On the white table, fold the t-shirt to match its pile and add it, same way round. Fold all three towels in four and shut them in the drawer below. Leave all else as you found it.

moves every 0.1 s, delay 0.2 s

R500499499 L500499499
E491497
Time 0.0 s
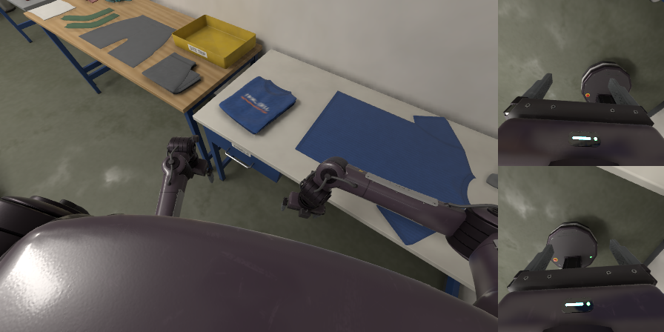C561 R546680294500600500597500475110e606588256 L447678331500600500597500475110e445623240 E514561

E467489
E434479
E402468
E380461
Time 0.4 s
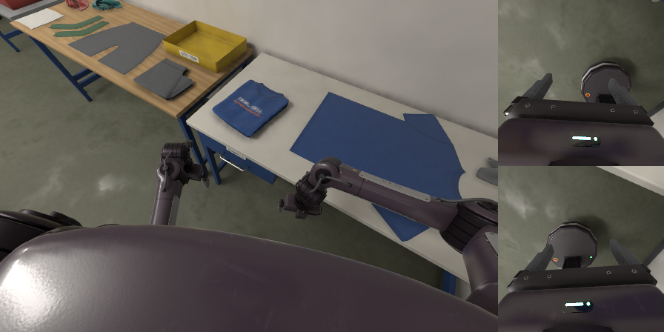C558 R535681301500600500600500492110e599589273 L430679319500600500600500492110e444624230 E504558

R500500499 E373459
L500500499 E382462
E407470
E442482
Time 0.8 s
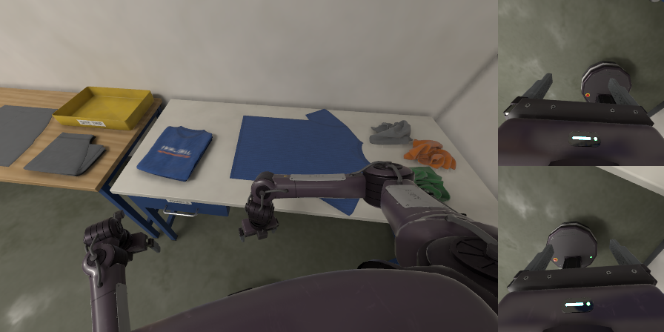C549 R497684307500600500592500539110e568593312 L396682276500600500592500539110e449628202 E477549

hold
hold
hold
hold
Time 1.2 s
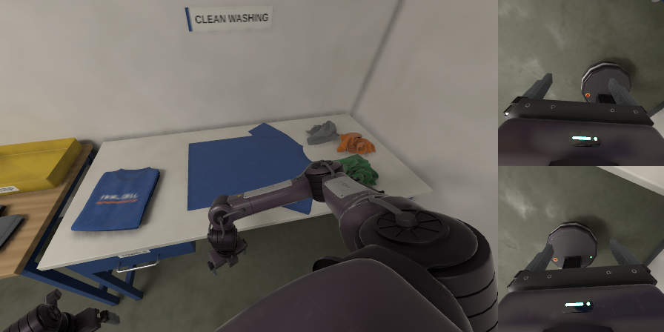C545 R481686304500600500583500556110e549594323 L388684254500600500583500556110e455629192 E465545

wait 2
R509490512503500502460 L500491505503500502460
R518481524505500503460 L500482510505500503460
R523478529505500504460 L501479512505500504460
R523479529505500504460 L501480513506500504500
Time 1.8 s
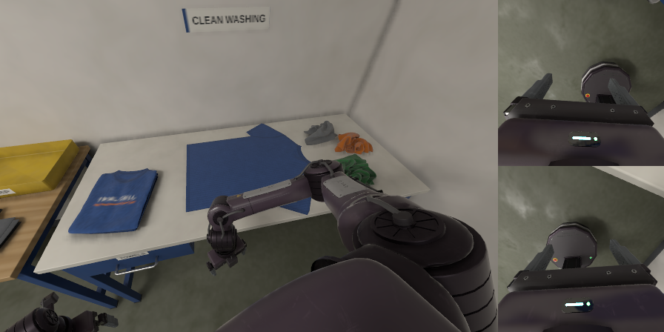C545 R484683308498600503582500557110e555591325 L388682255498600503582500557110e457629193 E465545

R521478528506500504462 L500480513506500504500
R520478528506500504500 L499480513506500504460
R521479528506500504500 L499480512506500504474
R521479528506500504500 L499480512506500504500
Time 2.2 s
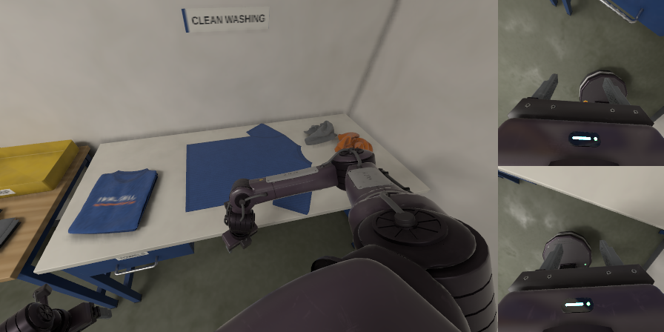C545 R493674321492599511582500557057e570582324 L388673261492599511582500557074e457629193 E465545

R521478528506500504500 L499480512506500504500
R519479526505500503500 L499481511505500504500
R512487515503500502500 L500488506503500502500
hold
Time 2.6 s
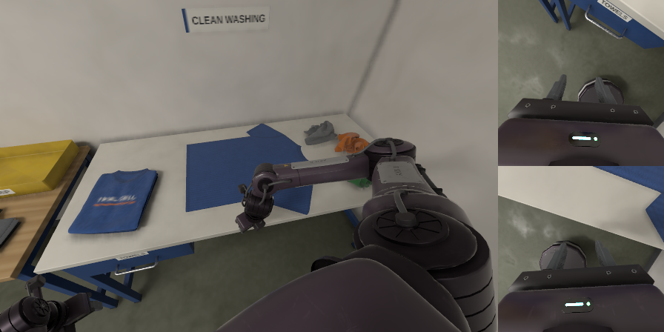C545 R502664333487597520582500557055e584573320 L387664267487597520582500557056e458629193 E465545

L499500499
hold
R500499499
hold
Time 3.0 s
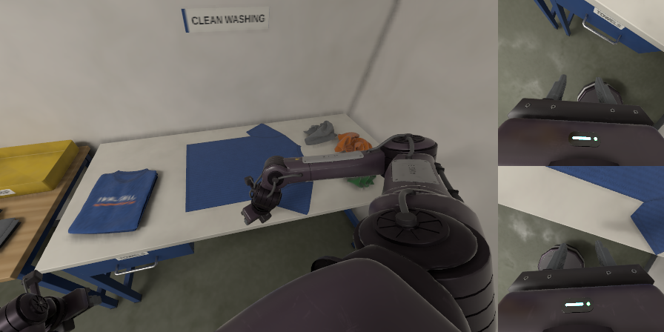C545 R504662336485597521582500557055e585571319 L387662268486597521582500557056e458629194 E465545

L501499498
R500499498 L500499497
hold
R500499498 L500500498
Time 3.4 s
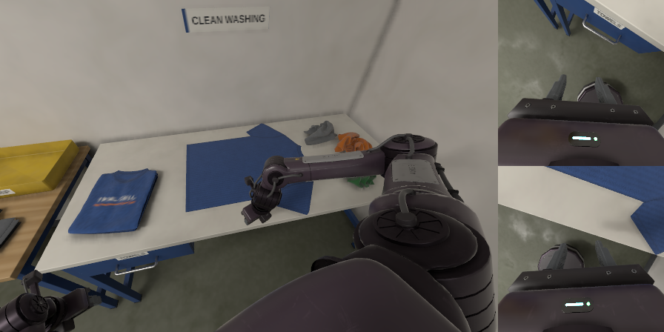C545 R504662336485597521582500557055e585571319 L387662267486597521582500557056e458629194 E465545

hold
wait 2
R498499498500499500500
R494499496500496501500
R490499495500494502500
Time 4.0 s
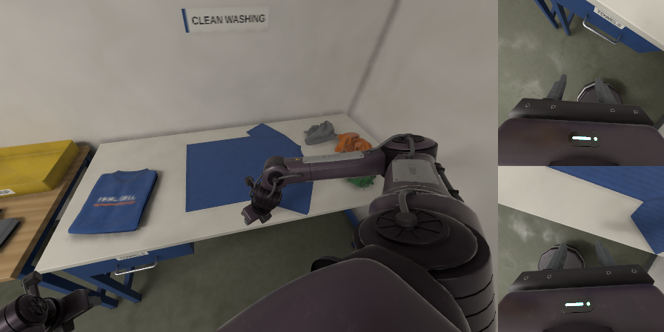C545 R504662336485597521582500557055e585571319 L387662267486597521582500557056e458629193 E465545

R486499493500492503500
R482499491500489503500e497509500
R479499489499486504500e498513498
R477498488500485505500e497514497
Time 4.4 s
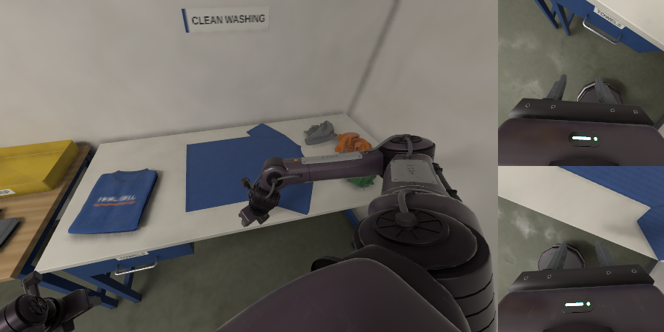C545 R499662334480596519576503565055e584573319 L387662267486597521582500557056e458629193 E465545

R473497487501484507500e497513497
R471496487501482508500e497515496
R470494487502481509500e498517494
R470492487504481510500e499518492
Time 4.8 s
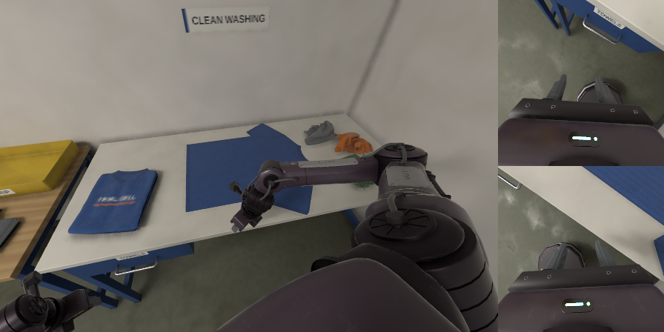C545 R488662329468594513557508581055e583580318 L387662267486597521582500557056e458629193 E465545

R470491489506481511500e500520490
R470489491507481512500e500521488
R472487495509481513500e501522485
R474485500511483514500e502523482
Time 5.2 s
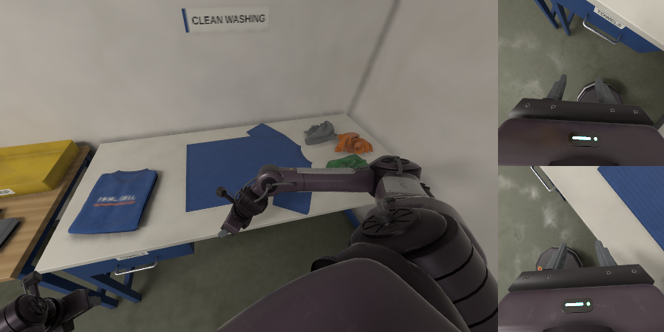C545 R475658324451587507529509595055e583588314 L387662267486597521582500557056e458629193 E465545

R476484505514486514500e502524479
R476480513517490514500e500526476
R477475525520497513500e496532471
R482471538521507510500e490537466
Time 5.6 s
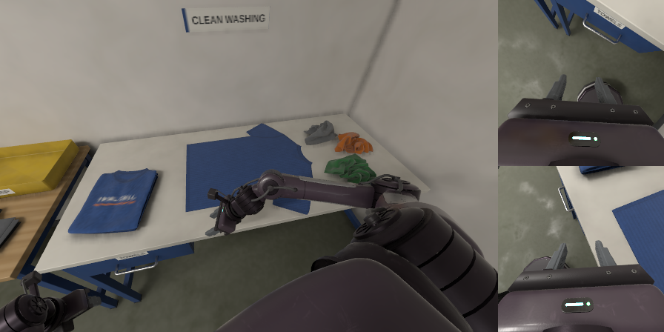C545 R463651326433574508505494600055e584598304 L387662267486597521582500557056e458629194 E465545

R491472545518516506500e483538463
R501477546512521502500e478535464
R512484542505524500500e474531465
R521492535500525498500e472527465
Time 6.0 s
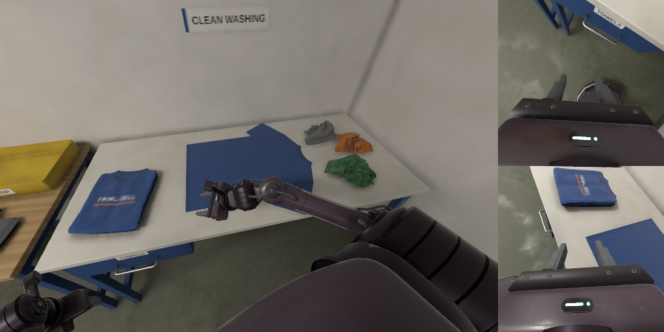C545 R457640344428559536521468593055e578614289 L387662267486597521582500557056e458629194 E465545

R529500527496525495500e471523466
R535507518492524494500e471519467
R538514509488522494500e472516468
R539520500486520493500e473512470
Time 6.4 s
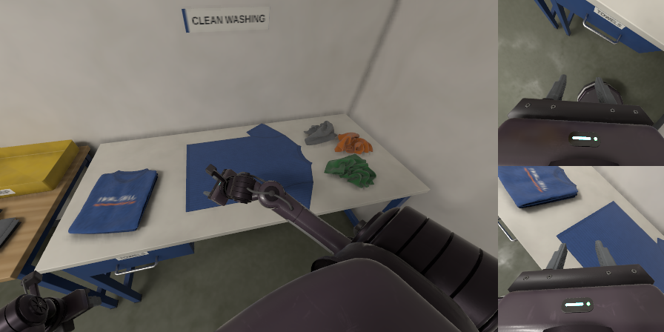C545 R470639359452565559554469578055e566624274 L387662267486597521582500557056e458629194 E465545

R538522492484518493500e475508472
R535523485483515494500e478505476
R531523480483513495500
R527522477483511496500
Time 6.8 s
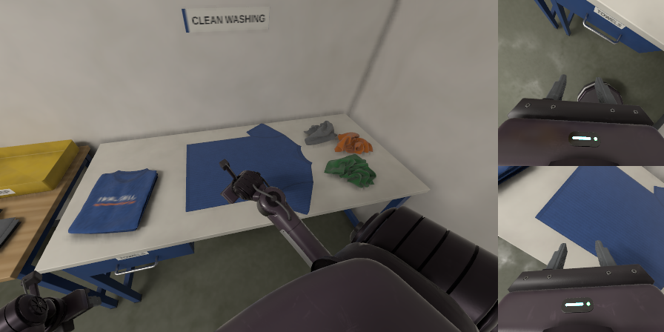C545 R486648358472580553570479569055e555628259 L387662267486597521582500557056e458629194 E465545

R522519476484509497500
R518516476485507498500
R514513478488505499500
R510510482490504499500e492499491
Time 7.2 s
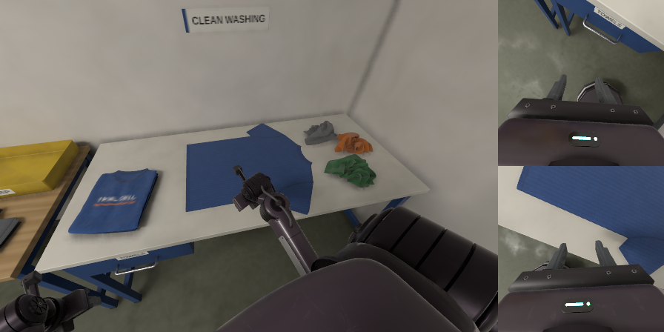C545 R497658348483592534579492561055e547629251 L387662267486597521582500557056e458629194 E465545

R508506486493503499500
R505504491496502500500
R502501496498501500500
hold
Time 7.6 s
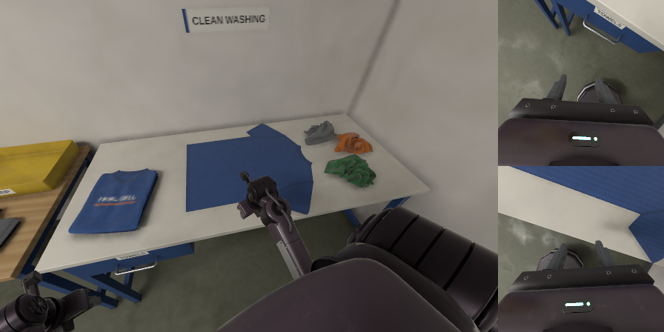C545 R501662341485596522582500557055e544628247 L387662268486597521582500557056e458629194 E465545

hold
hold
B501499499
B507496493
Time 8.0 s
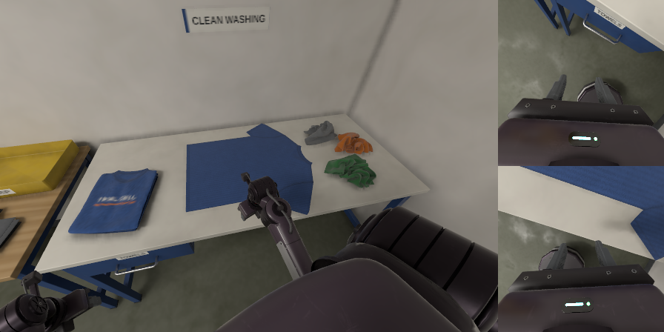C545 R501662340485597521583500556055e544628247 L387662268486597521582500557056e458629194 E465545

B517490484
B527482474
R501503504 B535476465
B542471458
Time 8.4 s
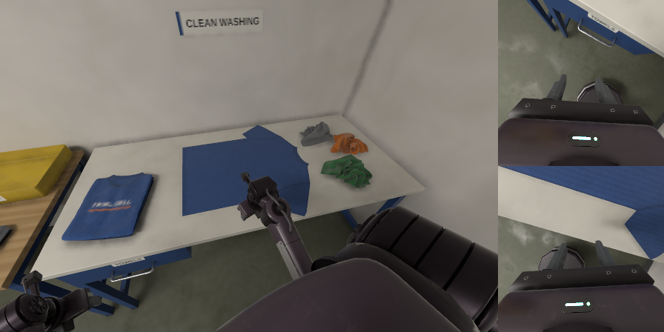C545 R501662342486596522583499556055e544628250 L387662269486597522582499557056e458629197 E465545

B547468454
B549466451
B549466450
B547467452
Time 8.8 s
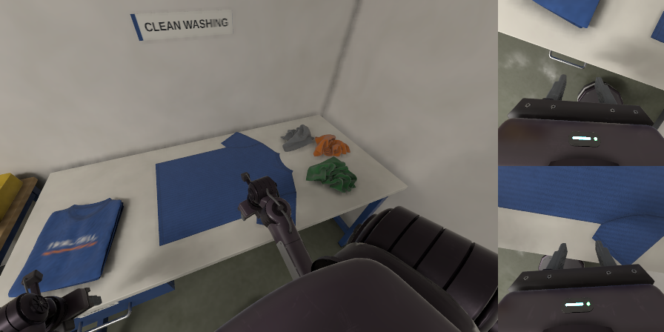C545 R501662341486597521583500556055e544628247 L387662268486597521582500557056e458629194 E465545

B544470456
B539473461
B531479469
B522485478
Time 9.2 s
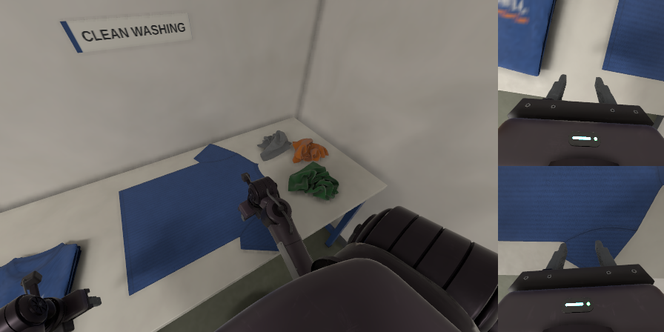C545 R502662340485597521583500556055e544628245 L388662267486597521582500557056e459629192 E465545

B512492488
hold
hold
hold
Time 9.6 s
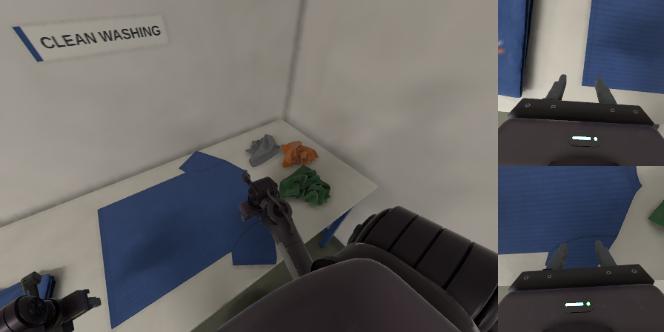C545 R501662339485597521583500556055e544628245 L387662266486597521582500557056e459629192 E465545

hold
hold
hold
hold
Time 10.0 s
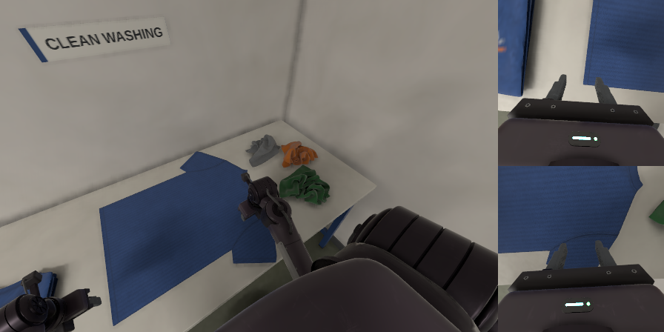C545 R501662340485597521583500556055e544628247 L387662268486597521582500557056e458629194 E465545

hold
hold
hold
E507501
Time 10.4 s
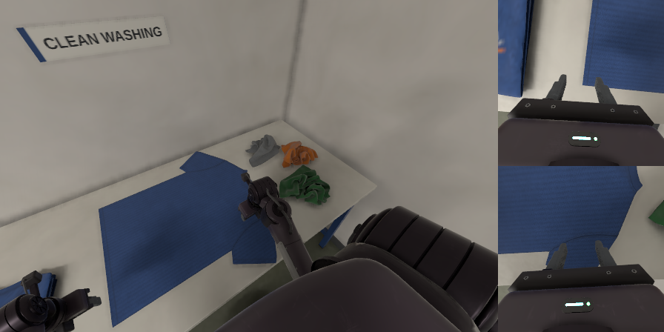C545 R501662340485597521583500556055e544628247 L387662268486597521582500557056e458629194 E465545

E529504
E561508
E590512
E606515
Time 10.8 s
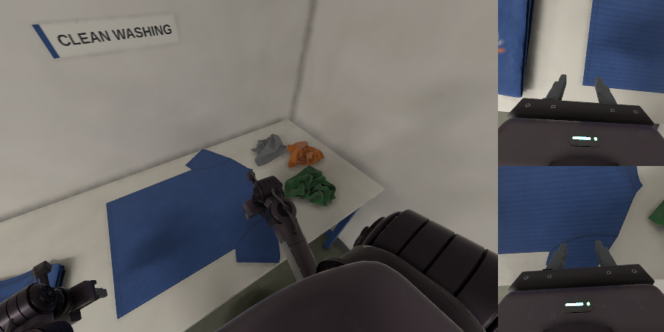C546 R514662340488597523588500547055e546628242 L393662279488597523588500548056e455628198 E471546

E602515
E579511
hold
hold
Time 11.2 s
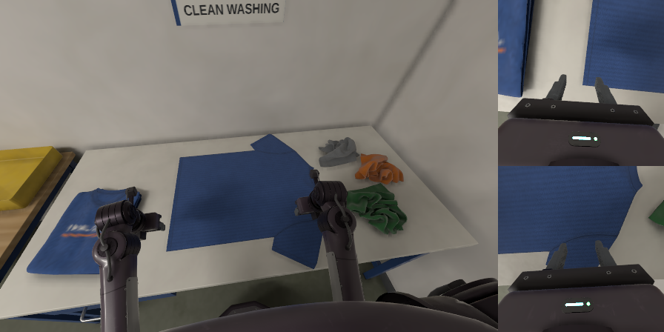C550 R560660324499597526600500506055e549626222 L425660320499597526600500506056e448627220 E496549

hold
hold
hold
hold
hold
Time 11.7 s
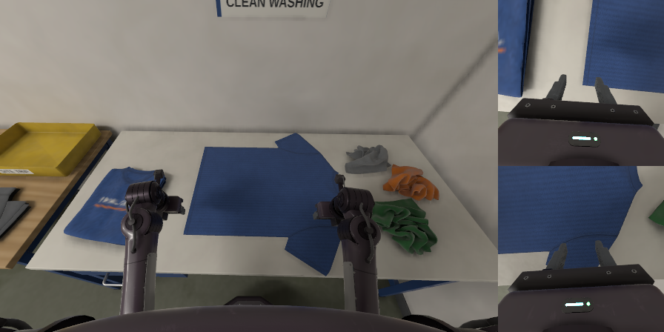C550 R567660319500597526600500499055e548626218 L432660325500597526600500499056e448627224 E500550

L500499498
R500499496 L500499496 B502500500
R499499493 L499500493 B506500499
R499500491 L499500491 B509500499
R499501491 L499500489 B511500499
R499500488 L499500487 B513499499
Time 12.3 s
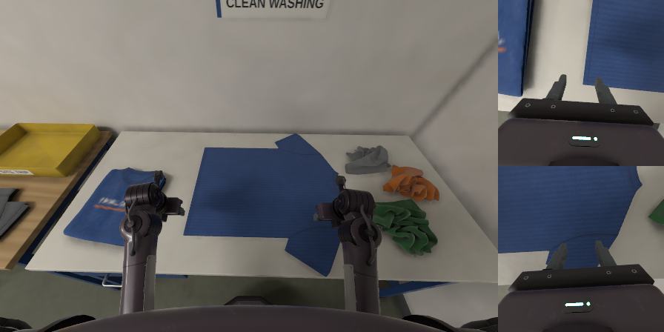C550 R567660316500597526600500499055e548626216 L431660322500597526600500499056e448627221 E500550

R499499486500499500500 L499499485 B514499498
R499500486 L499499484500499500500 B514500498
R499499487 L499500485 B513500498
R498499488 L498500487 B512500499
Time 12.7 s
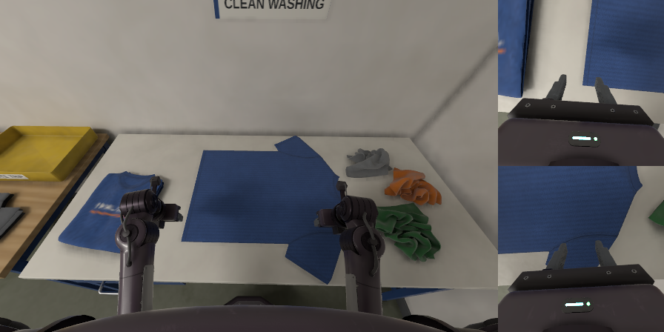C550 R566660312500597526600500500055e546624211 L431660316500597526600500500056e450625216 E500550

R499499489 L498499489 B509500499
R499500492 L499499491 B507500499
R500500495 L500500494 B504499499
hold
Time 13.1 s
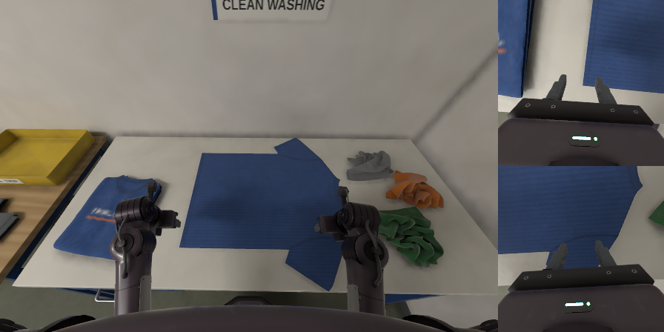C550 R566660307500597526600500500055e545623206 L430660311500597526600500500056e453624211 E500550

hold
R500499499
L500499499
hold
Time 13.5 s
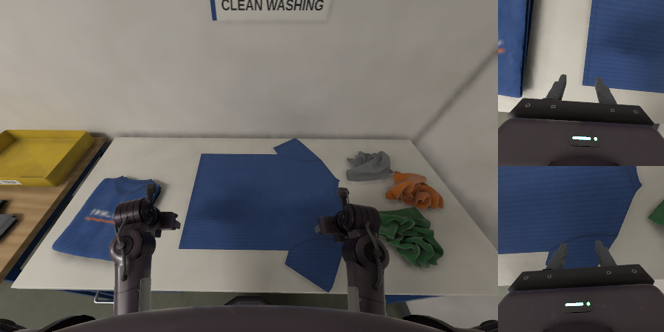C550 R565660307500597526600500500055e544623206 L430660311500597526600500500056e452624211 E500550

hold
hold
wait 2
Re508501499
Re513501499
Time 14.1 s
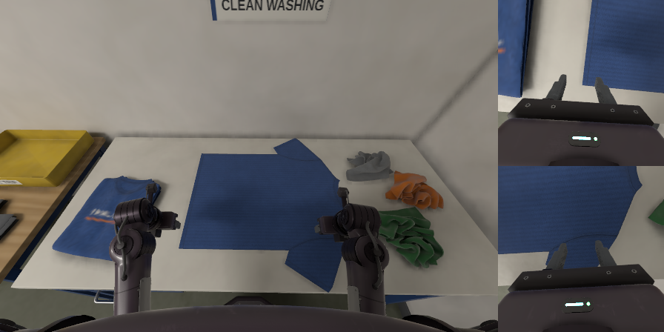C550 R566660307500597526600500500055e544623206 L430660311500597526600500500056e452624211 E500550

Re513501500
Re513501501
Re513502503
Re513502504
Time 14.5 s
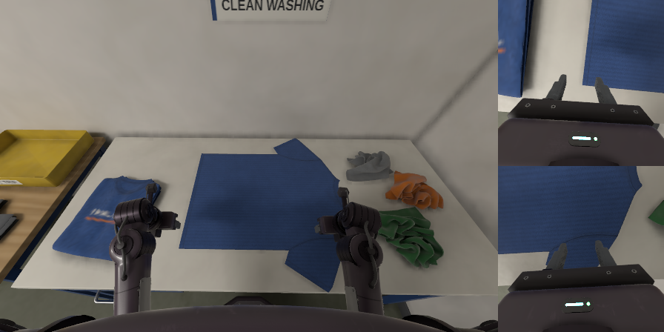C550 R566660307500597526600500500055e550623206 L430660311500597526600500500056e452624211 E500550

Re513502505
Re514502507
R500500498500499500488e513502507 L500500499500500500490
R499503494499494499500 L502504499501500500500
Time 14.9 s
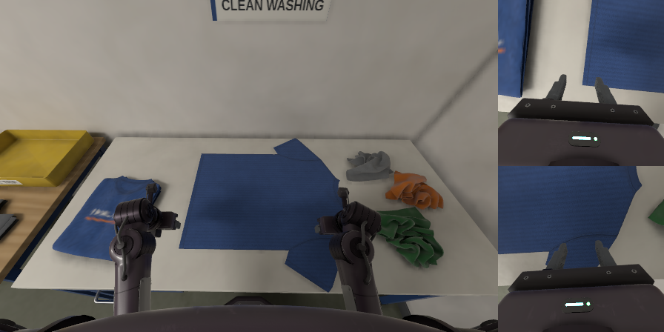C550 R566660307500597526600500500055e555624208 L430660311500597526600500500056e452624211 E500550

R499507490498487498500 L503508499502500500500
R499508487498484498500 L504510498502501500500
R499509487498483498500 L504511498502501500500
R499509487498483497500 L504511499502500500500
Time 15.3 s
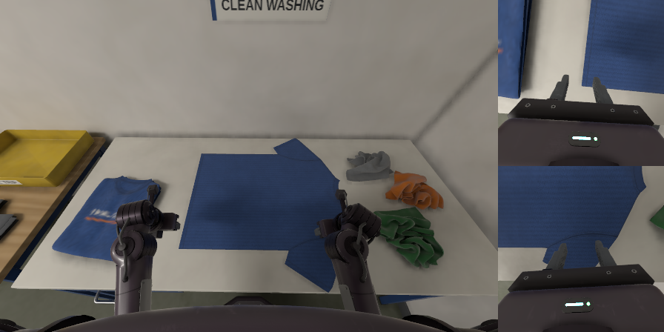C550 R565662304498597524599498513048e552623206 L431663311500596527600500500046e453623209 E500550

R499509487498484497500 L504511499502500500500
R500508488498484498500 L504511499502501500500
R500508488498483498500 L505511498502501500500
R499509487498483498500 L505511498502500500500
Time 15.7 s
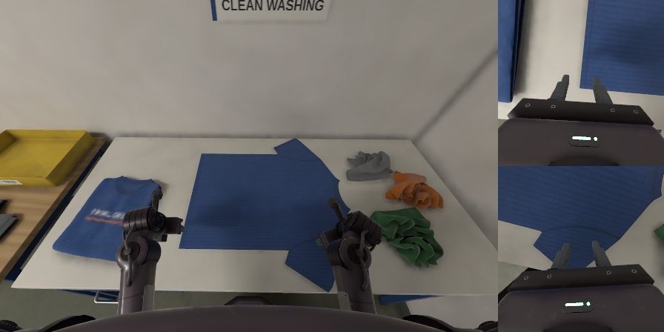C550 R565667299496598520591496541043e546622203 L433668311501595530600500499046e453623207 E500550

R499509487498484498500 L504510499502500500500
R499509487498484498500e502498495 L504510499503500500500
R500508487498483497500 L504510499
R500508487497483497500 L504509497503501500500
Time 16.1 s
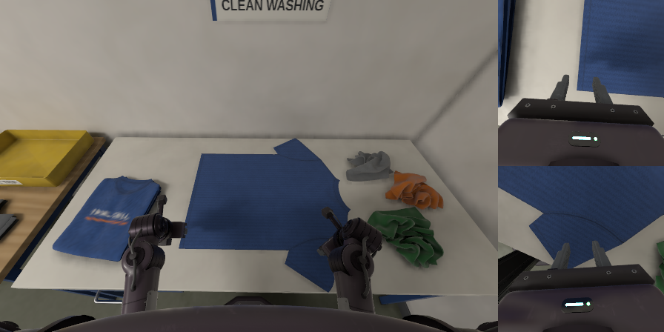C550 R564671294495599516580495560043e543620200 L435673311501595533600500499046e453622204 E500550

R500508487497484498500e502498495 L504506496504501500500e498496490
R500509487498484498500e500498496 L505505495504500500500e493496488
R499509487498484498500 L504505495504500500500
R499508487498483498500 L505506495504500500500
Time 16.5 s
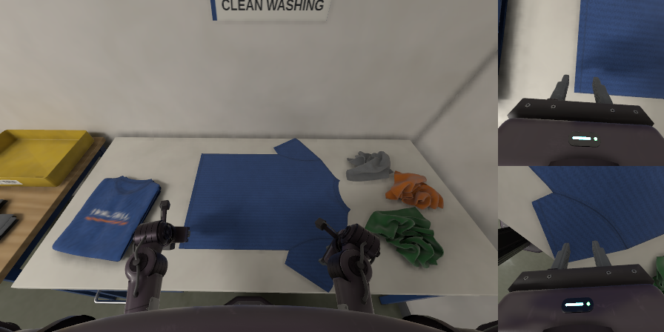C550 R564674289495599510561495579043e544619198 L437676310501593537600500498046e452620200 E500550

R500508488498483498500 L505506495504500500500
R500509488498484498500 L505505495504500500500
R500509487498484497500 L505505495504500500500
R500508487498483497500 L505505494504500500500
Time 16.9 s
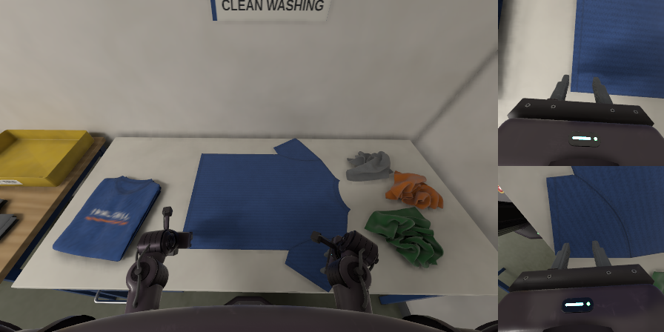C550 R564678284496600506539496592043e544617194 L439679308501591543600500498046e452618196 E500550

R500508487498483498500 L505505494504500500500
R500509488498484498500 L504506495504500500500
R500508488498485498500 L504505495503500500500
R500505492499490499500 L503503496502500500500
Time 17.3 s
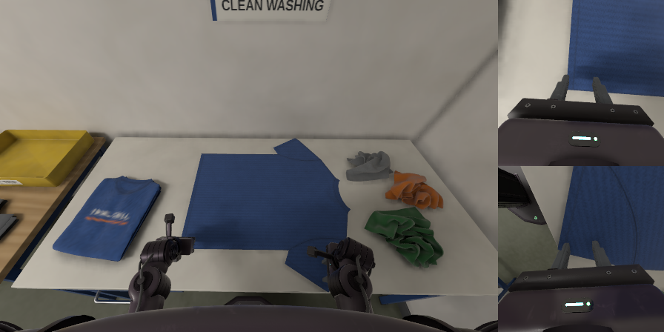C550 R564683278499600501511499599043e547615190 L441682306501587549600500498046e452616192 E500550

hold
hold
hold
hold
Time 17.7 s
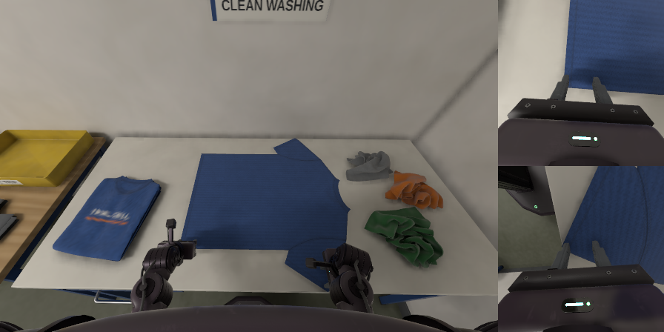C550 R564684276500600500502500600043e547614189 L442683305501587550600500498046e452615191 E500550

L500499500
L501499501
R500500500
L500500500
hold
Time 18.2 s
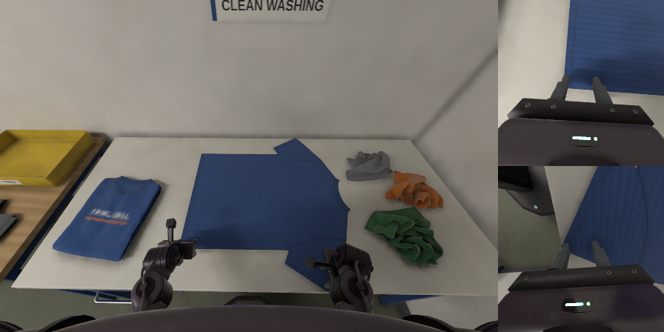C550 R564684276500600500502500600043e547615189 L442683306501587550600500498046e452615191 E500550

hold
R501502499 L499502499
R501504499 L499504499
R500504499 L500505499
